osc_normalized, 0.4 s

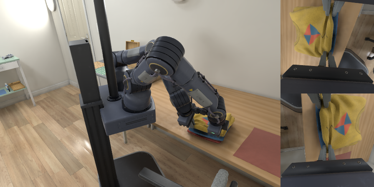R 360 -428 848, 39 26 -88, 73 49 47, 7. L 289 -323 848, 44 19 -88, -73 -49 -47, 6. Base. Camera -177 -976 1423, 27 86 -44, 94 -34 -8

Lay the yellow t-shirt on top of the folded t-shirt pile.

[-0.003, -0.005, 0.000, 0.000, 0.000, 0.000, 0.68, -0.004, -0.001, 0.000, 0.000, 0.000, 0.000, 0.65, 0.000, 0.000, 0.000]
